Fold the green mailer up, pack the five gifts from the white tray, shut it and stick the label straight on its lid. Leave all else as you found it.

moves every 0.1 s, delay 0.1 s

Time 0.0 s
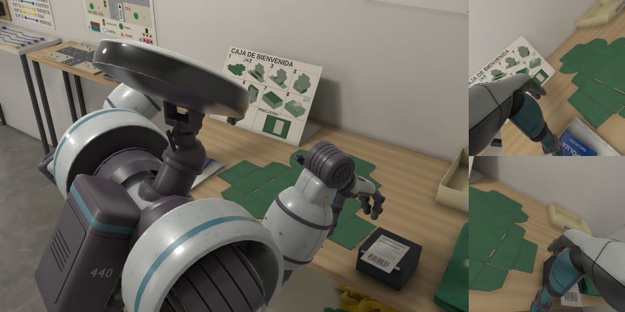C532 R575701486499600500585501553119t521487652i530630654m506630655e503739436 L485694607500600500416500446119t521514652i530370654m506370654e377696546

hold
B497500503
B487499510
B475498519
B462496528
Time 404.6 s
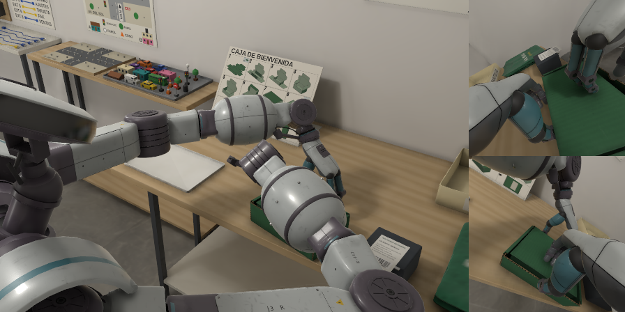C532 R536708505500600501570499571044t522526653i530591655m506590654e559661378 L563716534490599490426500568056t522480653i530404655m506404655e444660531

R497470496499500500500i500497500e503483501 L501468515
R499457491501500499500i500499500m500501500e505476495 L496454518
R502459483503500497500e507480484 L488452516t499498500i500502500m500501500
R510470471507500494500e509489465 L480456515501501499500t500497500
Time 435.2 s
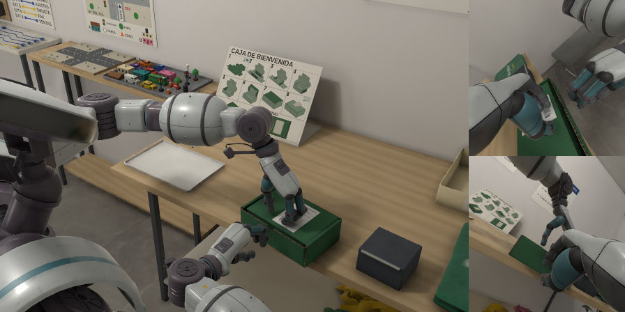C532 R515722485553568551549427547019t521538653i530577655m506578655e545703354 L532706504498599512428491569035t521469653i530415655m506414654e409655548

L498493501
R501500502 L496481503t500502500i501494500m500498500
R507497508 L486472510t500504500i499496499m500497500e486485505
R514494515 L473473518t500502500i498500499m500498500e473486507
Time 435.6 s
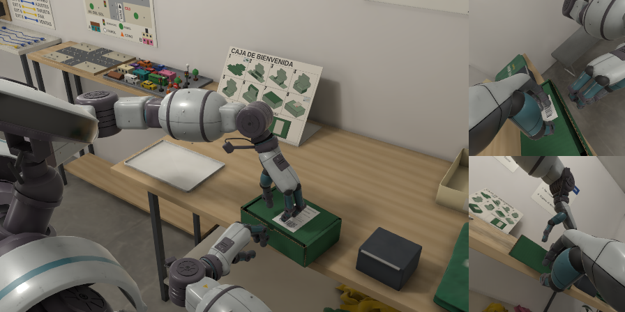C532 R517722487553568551549427547019t521538653i530577655m506578655e546703355 L528698507497599513428489569041t521472653i531409655m506412654e407651549

R515495516 L464475524t500504500i499499500m500496500e463487508
R512497514 L462476526i499500500m500498500e460488507
R510500511 L461476526t500506500i500496500m500495500e461490505
R510499510m499500500 L461476526t500502500i500499500m500499500e461491503
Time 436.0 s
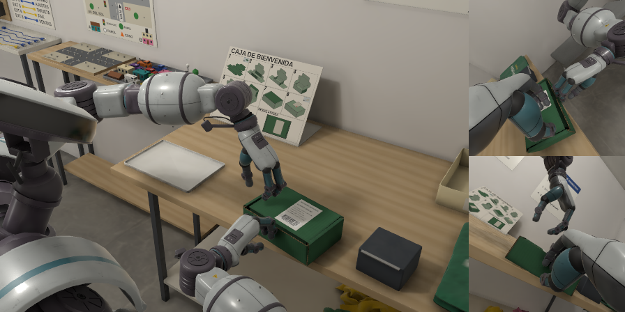C532 R522721492553568551549427547018t521538653i530577655m506577655e547700357 L514689516498599513428490569046t521475653i530409655m506409654e391647552

R510500509 L461476526t500504500i500496500m500496500e461490502
R510500510 L464478525t500506500i500494500m500494500e465490501
R510501510m500501500 L477486515t500507500i500493500m500493500
R510500510 L492495506
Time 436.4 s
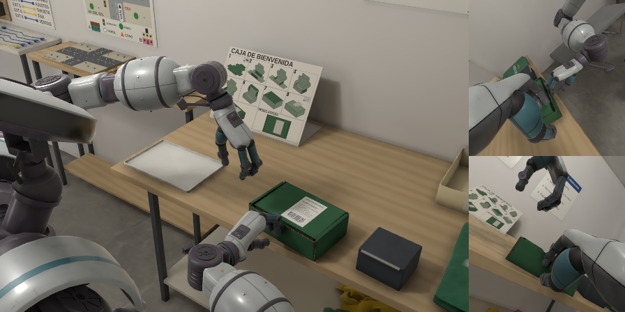C532 R526720496553568551549427547018t521538653i530577655m505577654e548699359 L500681526498599513428490569058t521481653i530403655m506403654e377643553

R507500506 Li500498500
hold
hold
hold
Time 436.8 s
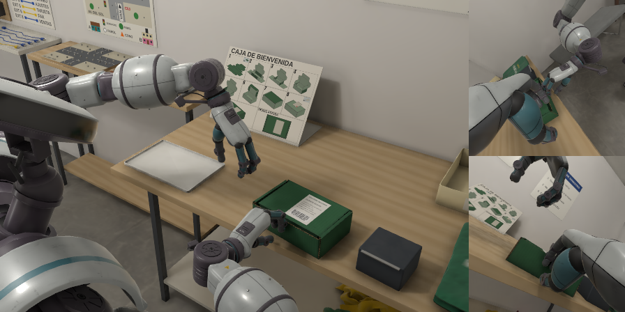C532 R528720498553568551549427547019t521538653i530577655m506578654e548699359 L501681526497599512428489569062t521483653i530401655m506401654e377643553

hold
hold
R491498491e500500498
R482494481t500498500i500502500m500502500e500501494
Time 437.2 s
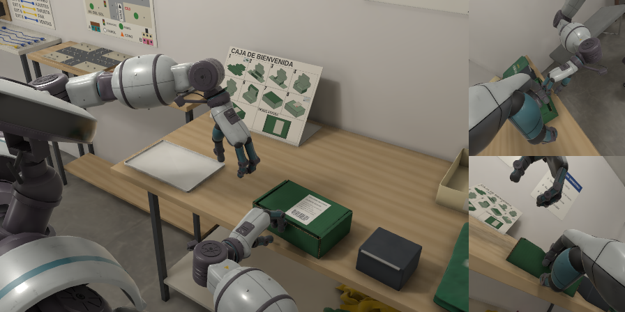C532 R526720496553568551549427547019t521538653i530577655m506578654e548699359 L501681526497599512428489569062t521483653i530401655m506401654e377643553

R479487472499500501500t500495500i500505500m500505500e501500489
R481480467497500502500t500498500i500502500m500501500e503496486
R482474463496500504500t500496500i500503500m500503500e505492485
R483472461495500504500t500499500i500501500m500501500e507490485
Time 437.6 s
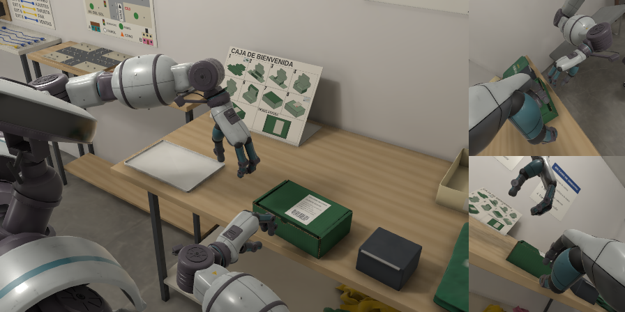C532 R518713483550571549551430549025t521535653i530581655m506581654e549697353 L501681526497599512428489569062t521483653i530401655m506401654e377643553

R484470460495501504500t500495500i500505500m500505500e507489487
R485471462495501504500t500493500i500507500m500507500e506489490
R490482476t500490500i500510500m500510500
R496494491t500489500i500511500m500511500
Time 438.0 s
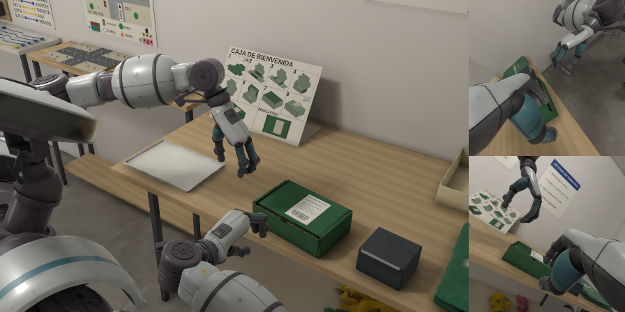C532 R511702469547576545555435553040t521528653i530588655m505588654e551693348 L500681526497599512428489569062t521483653i530401655m506401654e377643553

Rt501489500i500511500m500511500
hold
hold
Rt500498500
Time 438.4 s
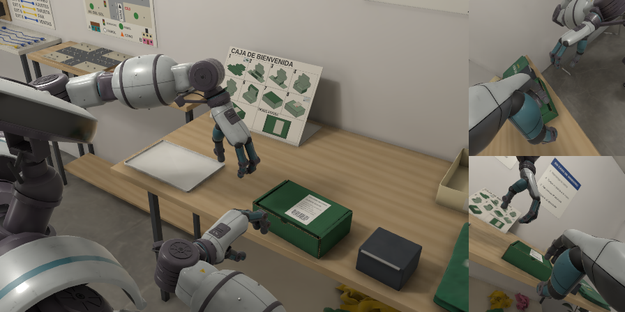C532 R511702469547576544555435553061t522517653i530599655m505599654e551694348 L501681526497599512428489569062t521483653i530401655m506401654e377643553

hold
hold
hold
hold
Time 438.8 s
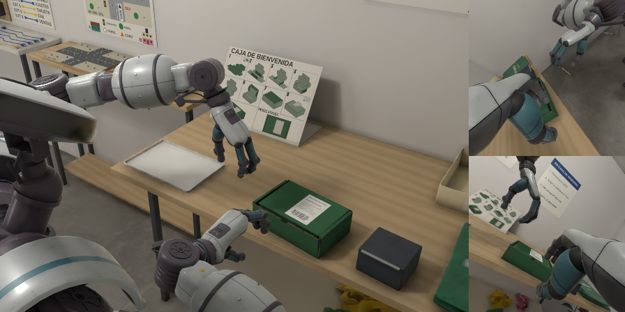C532 R511702469547576544555435553062t521517653i530599655m505599654e551694348 L501681526497599512428489569062t521483653i530401655m506401654e377643553

hold
hold
hold
hold
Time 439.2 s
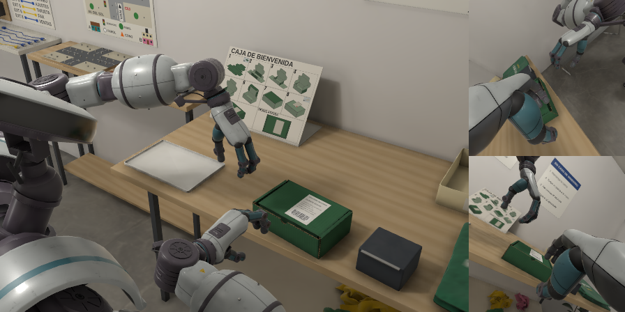C532 R511702469547576544555435553062t521517653i530599655m505599654e551694348 L501681526497599512428489569062t521483653i530401655m506401654e377643553

done
